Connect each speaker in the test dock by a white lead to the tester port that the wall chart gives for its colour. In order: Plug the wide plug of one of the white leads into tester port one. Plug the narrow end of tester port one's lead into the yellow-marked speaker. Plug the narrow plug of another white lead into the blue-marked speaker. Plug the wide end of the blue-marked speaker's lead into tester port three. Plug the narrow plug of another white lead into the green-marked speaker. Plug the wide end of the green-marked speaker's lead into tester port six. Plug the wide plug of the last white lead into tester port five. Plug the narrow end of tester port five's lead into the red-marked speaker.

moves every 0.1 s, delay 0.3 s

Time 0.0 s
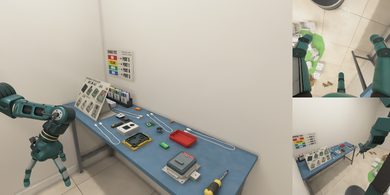C520 R408618372500600500586500551148t500416653i573542653m427542653e360546392

hold
R501495499502494498500t500506500i495497500m505497500
R504488498505484496500t500512500i490494500m510494500
R504481498505477495500t500511500i490494500m510494500
R503476499504474494500t500509500i491495500m509495500
R501472501501473494500t500506500i491495500m509495500
R499468502499473495500t500505500i491495500m509495500
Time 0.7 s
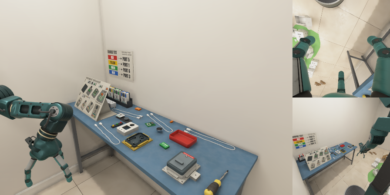C520 R410615372503600505577494564134t500425653i565538653m435538653e357549392

R494465506497474496500t500505500i491495500m509495500
R489464510496474496500t500507500i491495500m509495500
R483466513496473497500t500508500i491495500m509495500
R477470515495473498500t500508500i490494500m510494500
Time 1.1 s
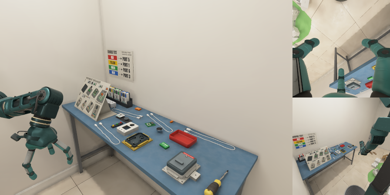C520 R410602372509599508546488588112t500433653i555531653m445531653e350555393

R473479517495473500500t500508500i490494500m510494500
R471489517495474502500t500508500i490494500m510494500
R474505516494475503500t500508500i490494500m510494500
R479523513493476504500t500509500i489494500m511494500
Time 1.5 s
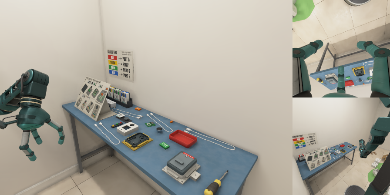C520 R402588378511599505508494599089t500442653i544525653m456525653e341560397

R486536510493478504500t500512500i489494500m511494500
R492542507494482503500t500512500i489493500m511493500
R496533504497489502500t500513500i489493500m511493500
R498516502499495501500t500513499i494497499m506497499
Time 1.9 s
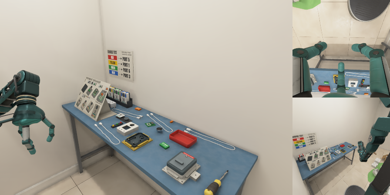C520 R391593383505600498472503596063t500453653i531518653m469518653e327566401

Rt500513499i494497499m506497499
Rt500510499i498499499m502499499
Rt500507497i487492494m513492494
Rt500502500i499499500m501499500 B502500501
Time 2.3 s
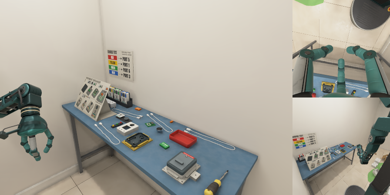C520 R390604385502600494458506590035t500470653i521512653m479512653e318568402

Rt500503500i496498499m504498499 B507500504
Rt500514495i486492492m514492492 B515500507
Rt500500501i503502502m497502502 B523500511
Rt500501500i500500501m500500501 B530500515
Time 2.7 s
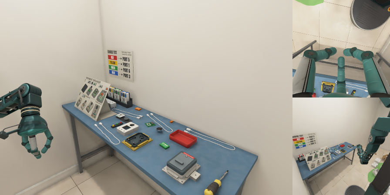C520 R390604385503600495458506590020t500478651i514508650m486508650e319568402

Rt500494504i510506505m490506505 B536501519
B543501522
B549501523
B555501525
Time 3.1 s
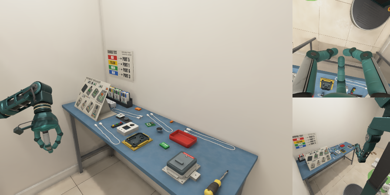C520 R399604394503600495455506589014t500482651i512507650m488507650e326568408

B559502529
B564502531
B567502532
B570502532
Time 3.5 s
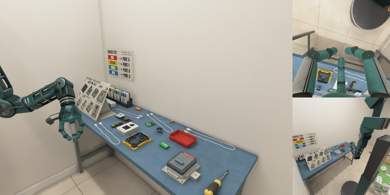C520 R417604414503600495448506585023t500480653i517510652m483510652e342568421

B572502535
B573502535
B573502536
B573503535
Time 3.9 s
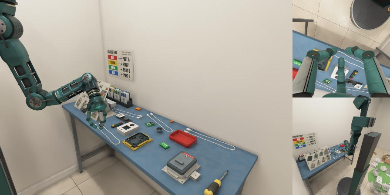C520 R438604443504600495440506580023t500480653i517510652m483510652e362568442

B572503535
B570502532
B567502530
B564502531
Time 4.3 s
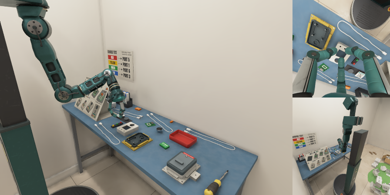C520 R458604477504600496432506573023t500480653i517510652m483510652e382568468

B559502529
B554502526
B549501523
B544501519
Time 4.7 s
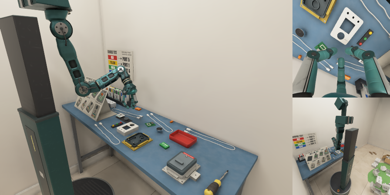C520 R473604509504600496425506566023t500480653i517510652m483510652e399568493

B537501517
B530501515
B523501510
B515500506
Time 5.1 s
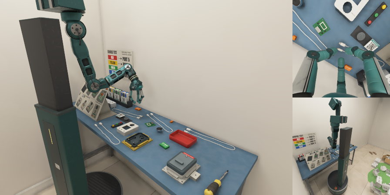C520 R481604533505600496421506561023t500480653i517510652m483510652e409568512

B507500503
hold
hold
hold
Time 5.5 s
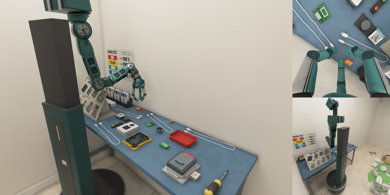C520 R485604543505600496419506559023t500480653i517510652m483510652e414568522

hold
hold
hold
hold
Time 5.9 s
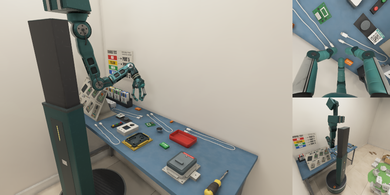C520 R484604542505600497419506559023t500480653i517510652m483510652e414568523

hold
R499517497501499500500
R499535496502498501500
R498545496502497501500
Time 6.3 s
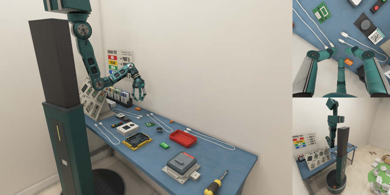C520 R484604543505600497419506559023t500480653i517510652m483510652e414568523

R497546497501497501500
R495542499499498499500
R494535501498498498500
R496521501
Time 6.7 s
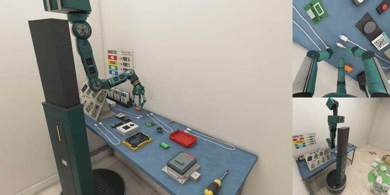C520 R484619541503600499417504556023t500480653i517510652m483510652e411569520

hold
hold
R500500500
R500502499
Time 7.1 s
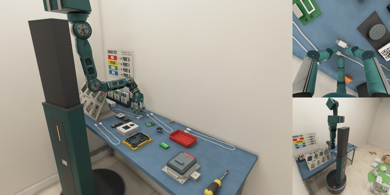C520 R482631541505600497416506554023t500480653i517510652m483510652e408569519

R498510495
R498518490
R498517492
R499511497
R500506500500500499500
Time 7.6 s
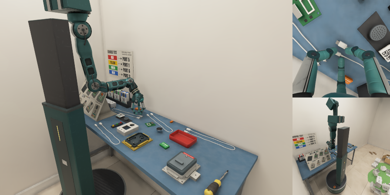C520 R482632541505600497416506554023t500480653i517510652m483510652e408569519

R501505500
R500505500
R500504500
hold
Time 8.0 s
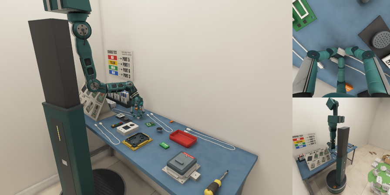C520 R482638539505600497416506554023t500480653i517510652m483510652e407569518

hold
R499502501
hold
Rt500500499
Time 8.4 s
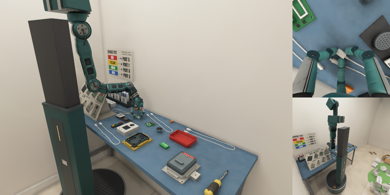C520 R482639538506600497416507554023t500480653i517510652m483510652e407569518

Ri498499500m502499500
Ri496498500m504498500
Rt500499500
Ri496498500m504498500
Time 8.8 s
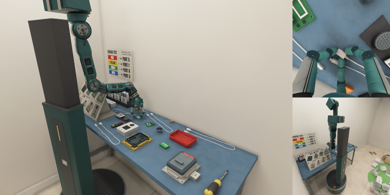C520 R482639538506600497416507554024t500479653i517510652m483510652e407569518

Rt500501500i498499499m502499499
Rt500503499i497498498m503498498
hold
R500499500
R500495500
R500492500
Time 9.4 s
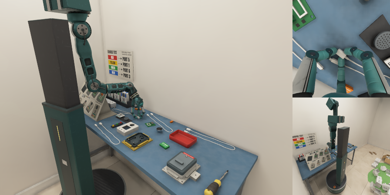C520 R482639539506600497416506554020t500479652i515509652m485509652e407569518

R499491500t500501500
R499494499m504498498
R500497500i496498498
hold
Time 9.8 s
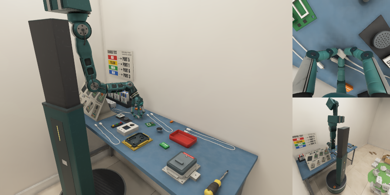C520 R482637539506600497416506554019t500481651i515509652m485508652e407569518

Rm503499499
Ri496499499m504499499
R500498500i496499499m504499499
R501487501500499498500i496499499m504499498
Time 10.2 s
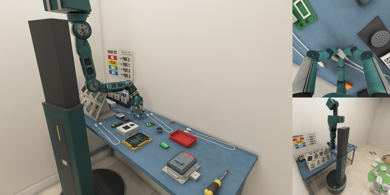C520 R481636539506600497416506554018t500481652i515508652m485508652e407569518

R502473502500498496500i496499498m504499498
R502460504500497494500i496499498m504499498
R502452505501496491500i496499498m504499499
R500447504500495488500i496499499m504499499
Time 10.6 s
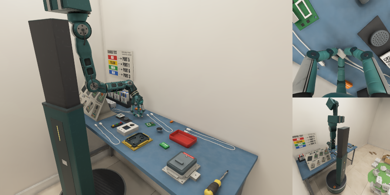C520 R482634539507600497416507554019t500481652i515509652m485508652e406569518

R498445502498495487500i496499499m504499499
R496444499497496486500i496499499m504499498
R495444497496497486500i496499498m504499498
R495444496495498485500i496499498m504499498
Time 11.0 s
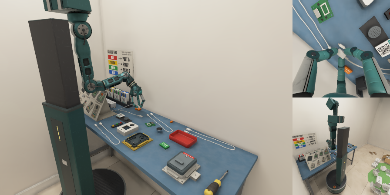C520 R483614541520598498415518549019t500481652i515508652m485508652e401570515

R496445495494499484500i496499498m504499498
R497444495493500483500i496499498m504499498
R498444496492501483500i496499498m504499498
R500444498492503483500i496499498m504500498
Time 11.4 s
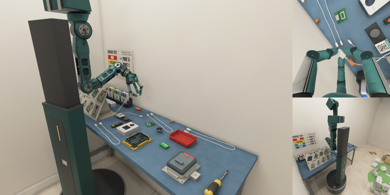C520 R481590540540591494418539543018t500481652i515508652m485508652e397570512

R501444500492505482500i496499499m504500499
R501445503493507483500i496499499m504500499
R500445505494508484500i495499499m505500499
R498444507495510486500t500499500i495499498m505499498
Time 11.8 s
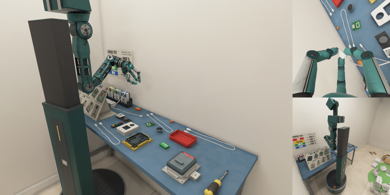C520 R481565537561577485432562539018t500481652i515508652m485508652e398570512

R496444508497512488500i495499498m505499498
R495444509499514491500t500501499i497498498m503498498
R496445509501516494500t500501500
R498444508505517496500
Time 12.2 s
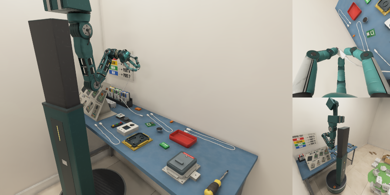C520 R481541539575559470453579539019t500481652i515508652m485508652e406569524

R502444505509518498500m503498499
R510446500511518499500
R517447495513516499500
R513446495509510499500
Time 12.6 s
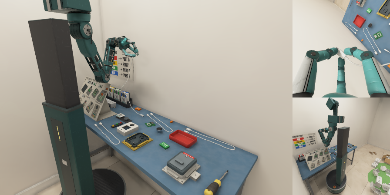C520 R479517542572553455471582550019t500481651i515508652m485508652e419559550

R504445499504504499500
R496450503
R492457506
R491468508
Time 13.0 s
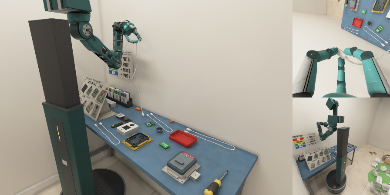C520 R484494541561560449485572568019t500481652i515508652m485509652e438536571

R492479508
R492489507i497499499
R493496507
R492500508
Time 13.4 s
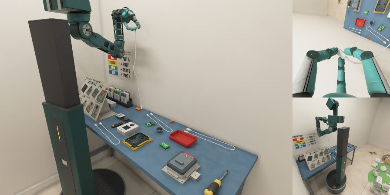C520 R481476543561561449486572568019t500481652i515508652m485509652e441519581

R491500508
R491500508
R492500508
R492500508
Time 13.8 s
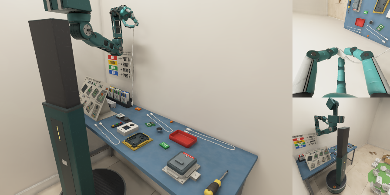C520 R478473546561560449486572568019t500481652i515509652m485509652e438517584

R492502507
R493511507
R493524507
R495538505
